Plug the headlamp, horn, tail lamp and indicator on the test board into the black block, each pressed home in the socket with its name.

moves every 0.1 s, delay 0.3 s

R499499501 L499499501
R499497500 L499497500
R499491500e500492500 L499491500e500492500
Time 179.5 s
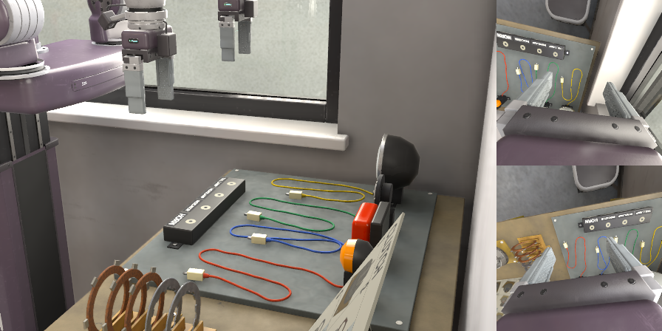C520 R459565512500600500532500595094e416456529 L492560596499600500532500595094e446456618

R499484500e501484500 L499484500e500484500
R499477501e500478500 L499477501e499478500
R498473501e496477502 L498472501e497477501
R499474501e497478501 L499474501e498477501
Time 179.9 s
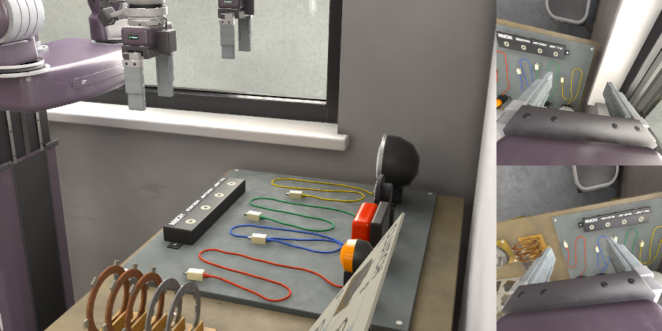C520 R459561512500600500532500595094e415453529 L492557596499600500532500595094e445453618

R499478501e500479500 L499478500e500479500
R499480500e502479499 L499480500e501480499
R499479500e500479500 L499479500e500479500
R499478500e500479500 L499478501e500479500
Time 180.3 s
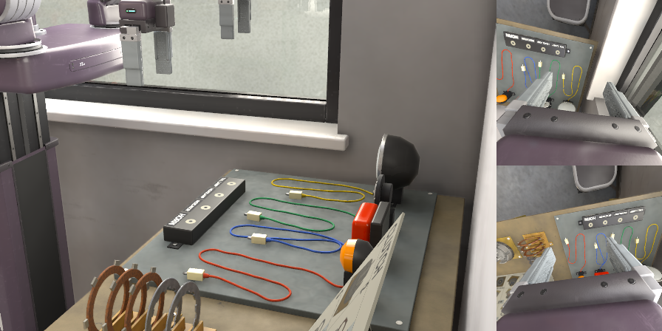C520 R458552512500600500532500595094e414446530 L492547596499600500532500595094e445445618

R499478501e500479500 L499479501e500479500
R499478501e500479500 L499479501e500479500
R499482501e502480499 L498482500e502480499
R499489500e504485498 L499488500e503484498
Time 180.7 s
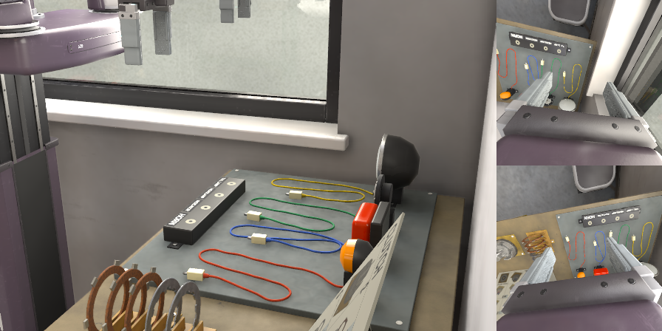C520 R459543512500600500532500595094e414437530 L492538596499600500532500595094e445437618

Re503493499
R499499500 L499499501
hold
hold
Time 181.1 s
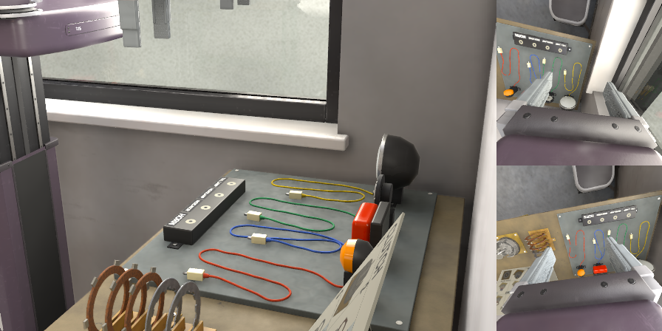C520 R459537512500600500532500595094e416429529 L492532596499600500532500595094e446428617

hold
B501498500
B504489500
B508476499
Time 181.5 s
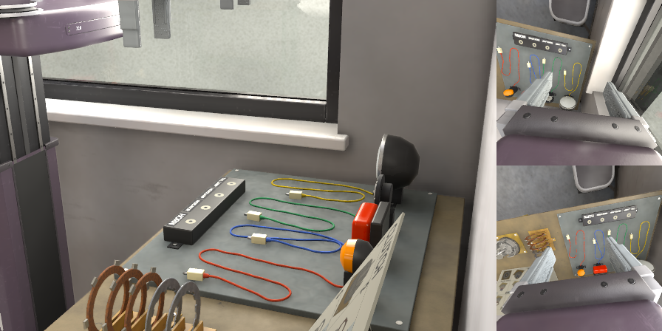C520 R459537512500600500532500595094e416429529 L492533596499600500532500595094e446428618

B513463499
B517453499
B519445499
B520441498
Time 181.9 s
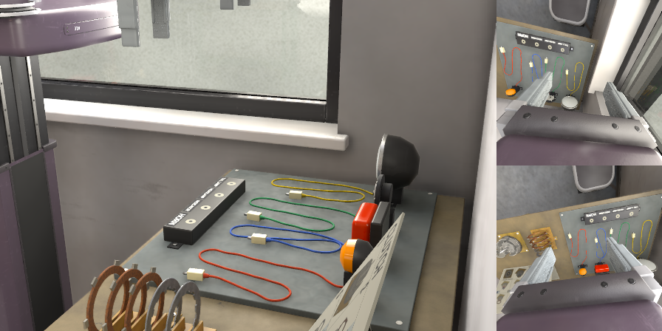C520 R458537504500600499532501595094e415429520 L492533589499600499532501595094e446428608

B521441498
B520444499
B518449499
B515458499
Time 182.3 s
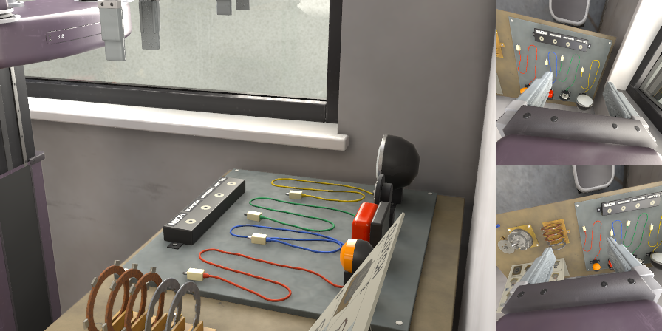C520 R458538476500600500533500595094e415429494 L492532560499600500533500594094e446428583

B511469499
B506482500
hold
hold
